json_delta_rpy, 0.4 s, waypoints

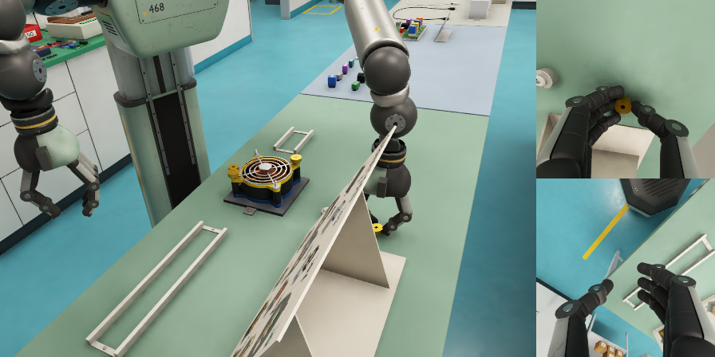R 366 -385 162, -1 0 -100, 29 96 0, 35, tips 0 -27 145, 23 25 147, 0 25 147, -23 24 147. L 651 83 18, 0 -7 -100, 85 52 -4, 19, tips 0 16 143, 23 -11 144, 0 -21 147, -23 -13 144. Base. Camera 1059 -462 573, -68 49 -54, 62 78 -8

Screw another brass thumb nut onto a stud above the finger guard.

{"right": {"position": {"x": -0.2, "y": -0.1, "z": 0.1}, "thumb": {"thumb_x": 0.0, "thumb_y": -0.2, "thumb_z": 0.2}, "index": {"index_x": 0.0, "index_y": 0.1, "index_z": -0.1}, "middle": {"middle_x": 0.0, "middle_y": -0.4, "middle_z": -0.8}, "ring": {"ring_x": 0.0, "ring_y": -0.3, "ring_z": -0.3}}, "left": {"position": {"x": -0.7, "y": -0.3, "z": -0.3}, "rotation": {"roll": 0.0, "pitch": 0.1, "yaw": 0.0}, "grip": 0.03, "thumb": {"thumb_x": 0.0, "thumb_y": -3.9, "thumb_z": -0.7}, "index": {"index_x": 0.0, "index_y": 0.2, "index_z": 0.6}, "middle": {"middle_x": 0.0, "middle_y": 9.1, "middle_z": -2.4}, "ring": {"ring_x": 0.0, "ring_y": 0.0, "ring_z": 0.7}}, "base": {"forward": 0.1, "left": -0.1, "turn_left": 0.0}}
